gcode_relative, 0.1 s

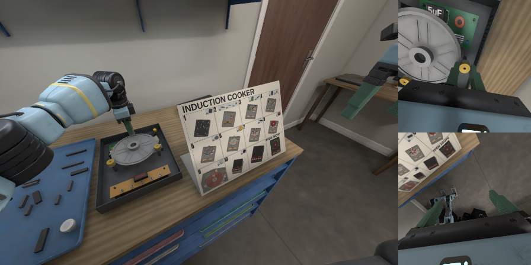R 402 -420 1155, 0 0 -100, 0 -100 0, 110. L 694 233 934, 0 0 -100, 94 34 0, 24. Base. Camera 203 -11 1306, 75 -10 -65, -13 -99 0

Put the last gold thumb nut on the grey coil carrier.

T2 G91 G1 X-0.2 Y0.1 Z-2.0 A0.0 B0.0 C0.0 S0.5
